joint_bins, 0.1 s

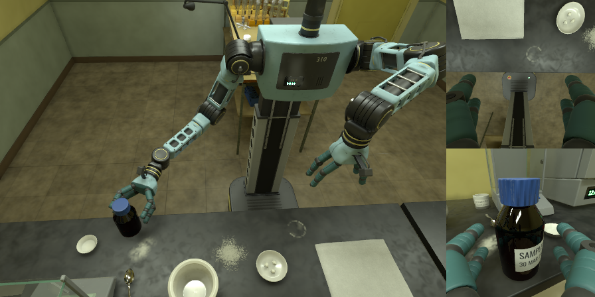R joints -12 16 40 88 94 -18 15, 472 -612 65, 92 -37 -11, -37 -93 0, 94, tips 19 -55 131, 19 55 131, -19 55 131, -19 -55 131. L joints 115 3 -109 64 -60 87 -34, 516 -16 264, 0 0 -100, 0 -100 0, 112, tips 19 66 131, 19 -66 131, -19 -66 131, -19 66 131. Torso joints 792. Camera 944 -362 826, -70 6 -72, 7 100 2

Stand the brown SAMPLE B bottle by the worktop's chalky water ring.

133 127 130 123 131 126 122 196 128 130 128 128 126 128 128 126 128 128 130 128 128 128 128 128 128 128 128 255 128 128 128 128 128 128 128 128 128 128 128 128 128
